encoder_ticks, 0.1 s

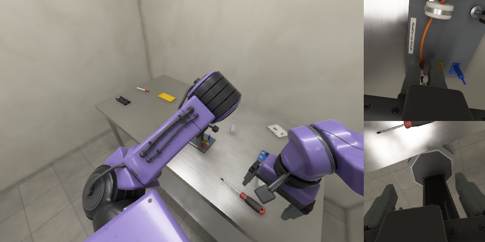R joints 153 7 57 108 129 76 -135, 358 23 268, 0 0 -100, 0 -100 0, 94. L joints 125 -10 -32 100 72 -49 50, 506 382 53, 10 -6 -99, 99 13 10, 16. Torso joints 730. Base. Camera 104 64 653, 48 57 -67, 77 -64 0
3787,2128,2692,3280,3520,2914,508,94,3473,1939,1683,3186,2866,1485,2619,16,730,0,0,2048

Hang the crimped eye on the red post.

3788,2128,2692,3281,3520,2914,508,94,3502,1932,1674,3200,2854,1465,2633,16,730,0,0,2048
